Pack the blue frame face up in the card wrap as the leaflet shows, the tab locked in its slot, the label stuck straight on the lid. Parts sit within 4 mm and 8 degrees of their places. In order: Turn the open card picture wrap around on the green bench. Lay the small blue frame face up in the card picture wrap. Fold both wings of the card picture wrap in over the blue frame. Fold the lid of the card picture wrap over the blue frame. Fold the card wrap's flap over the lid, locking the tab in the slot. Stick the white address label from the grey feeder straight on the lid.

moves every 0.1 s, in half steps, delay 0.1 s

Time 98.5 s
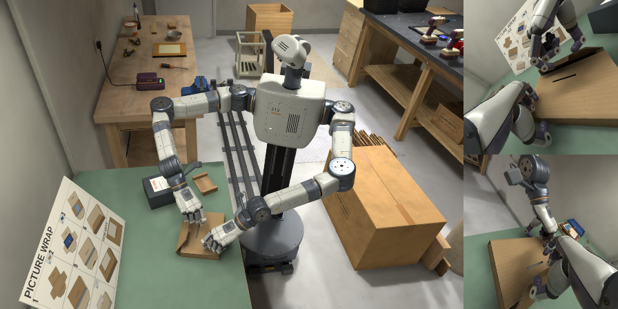C539 R475738442510599486558483420030t516516607i516578608m506543574r490540566l479539559e433685544 L495749421477597491589525538031t516484607i516421608m506456574r490459566l479461560e604692460

R454504497506528503500 Li499498502
R456506497506528501500
R454510499506530499500
R456512499506530499500e496488512
R455514501509530497500e497488508
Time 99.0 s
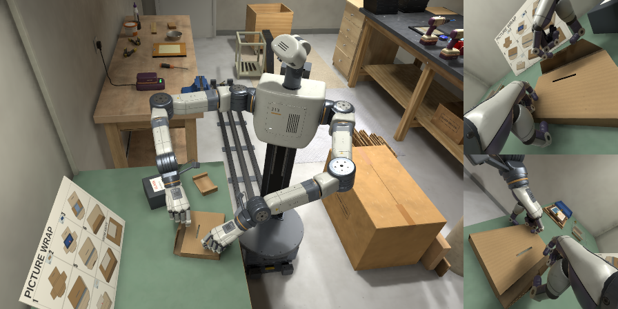C539 R465738442506599489536488408030t516516607i516578608m506543574r490540566l479539559e432683547 L495750421477597491589525538031t516484607i516421607m506456574r490459566l479461560e604692460

R458514499509530497500e499492508
R458514499509528495500t500499500e499496506
R459514501509528493500t499500500
R461518504509528493500
R465522504508528491500 Li499498503
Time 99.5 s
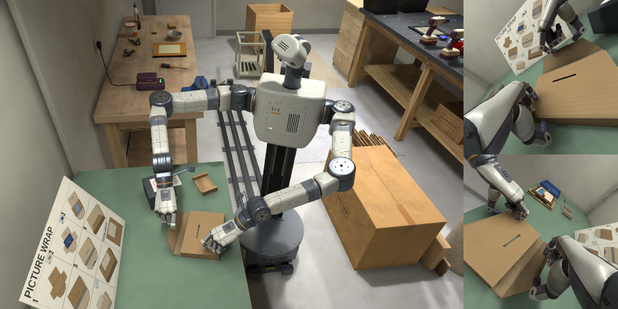C539 R455741443508600495511495401031t516515607i516578608m506543574r490540566l479539559e432681549 L495750421477597491589525538031t516484607i516421607m506456574r490459566l479461560e604691460

R471526505508526491500
R485532506508522491500
R501534504505516495500
R518526499503508496500 Li500499503
R531514495
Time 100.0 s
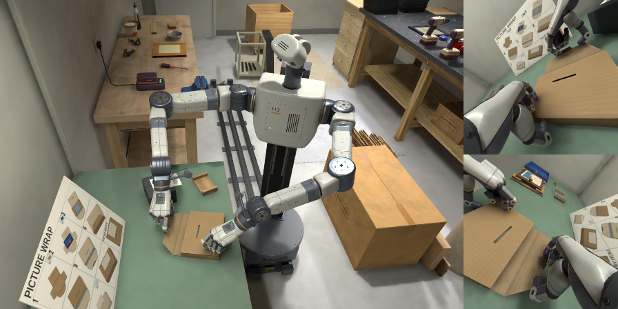C539 R452747445514599499492500400031t516515607i516578608m506543574r490540566l479539559e432682549 L495750421477597491589525538031t516484607i516421607m506456574r490459566l479461560e604691460

R537506494
R541504495
R543496495e502490486
R544488493
R544492493501500504500
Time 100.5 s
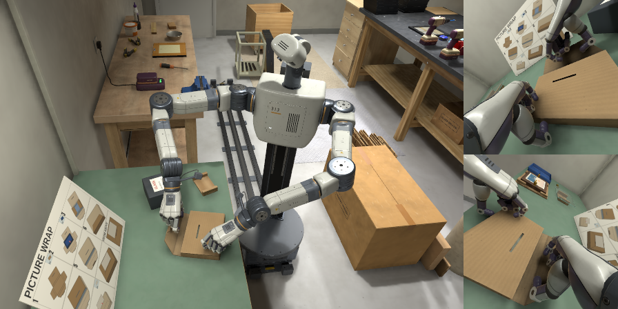C539 R462747445514599498492500400031t516515607i516578608m506543574r490540566l479539559e432682547 L495750421477597491589525538031t516484607i516422607m506456574r490459566l479461560e604691460

R539498494501500508500
R531502495501500508500
R519504495503500509500 Li499498504
R509504495
hold
